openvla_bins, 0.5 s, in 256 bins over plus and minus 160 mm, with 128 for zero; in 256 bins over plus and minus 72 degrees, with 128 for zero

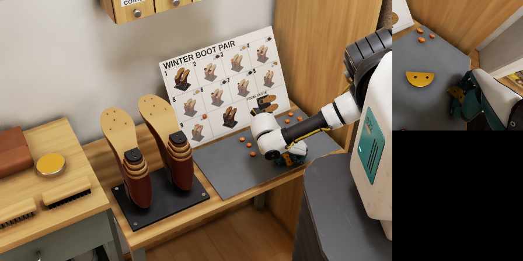R 296 100 1593, 4 73 68, 94 -25 21, 16, tips 17 25 106, 17 68 106, 6 44 70, -10 40 62, -21 40 56. Base. Camera 1912, -4 -73 -68

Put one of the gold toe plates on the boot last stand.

128 119 120 128 128 128 1 128 130 128 128 127 128 128 128 125 128 128 126 127 128 126 128 128 128
